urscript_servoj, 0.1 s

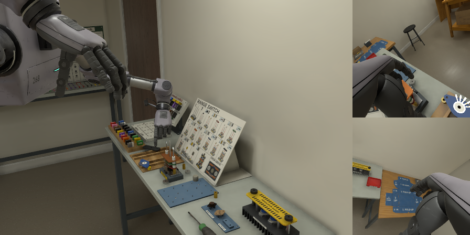R joints 33 99 135 -87 81 -135, 325 -310 599, 0 0 -100, 100 0 0, 96, tips 15 -12 123, 26 105 124, 5 106 125, -16 106 122, -40 102 103. L joints -10 57 80 98 -83 -95, 287 513 142, -11 -5 -99, -15 99 -3, 51, tips 15 -2 124, 25 -91 125, 5 -43 74, -11 -40 66, -27 -38 59. Torso joints 768. Base. Camera 554 -887 752, -12 94 -33, 99 11 -4
servoj([0.5716, 1.7229, 2.3498, -1.5139, 1.4105, -2.3611]) # right
rq_move(0) # right
set_thumb([0.015, -0.012, 0.123]) # right
set_index([0.026, 0.105, 0.124]) # right
set_middle([0.005, 0.106, 0.125]) # right
set_ring([-0.016, 0.106, 0.122]) # right
set_little([-0.040, 0.102, 0.103]) # right
servoj([-0.1725, 0.9945, 1.3967, 1.7108, -1.4527, -1.6656]) # left
rq_move(120) # left
set_thumb([0.015, -0.002, 0.124]) # left
set_index([0.025, -0.091, 0.125]) # left
set_middle([0.005, -0.043, 0.074]) # left
set_ring([-0.011, -0.040, 0.066]) # left
set_little([-0.027, -0.038, 0.059]) # left
set_torso([0.768])
set_base([0.000, 0.000, 0.0000])

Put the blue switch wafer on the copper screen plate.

servoj([0.5697, 1.7263, 2.3496, -1.5136, 1.4072, -2.3617]) # right
servoj([-0.2117, 0.9488, 1.2849, 1.6939, -1.3972, -1.7283]) # left
rq_move(117) # left
set_thumb([0.015, -0.001, 0.124]) # left
set_index([0.025, -0.092, 0.125]) # left
set_little([-0.027, -0.038, 0.058]) # left
set_base([0.000, 0.000, -0.0003])
